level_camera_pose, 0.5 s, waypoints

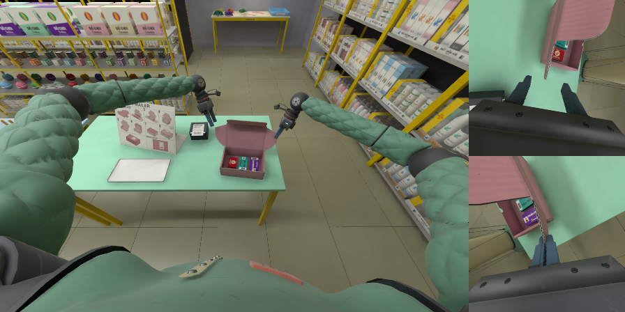R 236 604 641, -37 91 -17, 35 30 89, 2. L -121 564 713, 33 88 -34, -12 -31 -94, 60. Base. Head 6 50. Camera 792, 0 77 63, 100 0 0
R559651410463591483535530589002 L470641428533588466488469406060 B500500500 E500500

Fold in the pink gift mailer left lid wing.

R559651410463591483535531588000 L470641428533589467488469406060
